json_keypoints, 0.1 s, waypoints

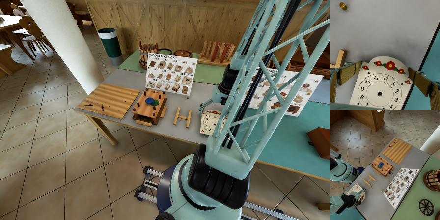R 300 -379 20, -1 -1 -100, -57 -82 1, 161. Base. Head -30 50. Camera 47 172 671, 55 -32 -77, -50 -87 0
{"arm": {"points": [300.8, -378.0, 139.5, 351.5, -304.1, 18.7, 248.8, -453.7, 20.4]}, "base": [0.0, 0.0, 0.000], "head": [-0.520, 0.881]}

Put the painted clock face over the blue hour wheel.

{"arm": {"points": [318.6, -363.3, 169.1, 364.1, -296.6, 48.3, 271.4, -431.4, 49.8]}, "base": [0.1, 0.1, 0.000], "head": [-0.524, 0.881]}
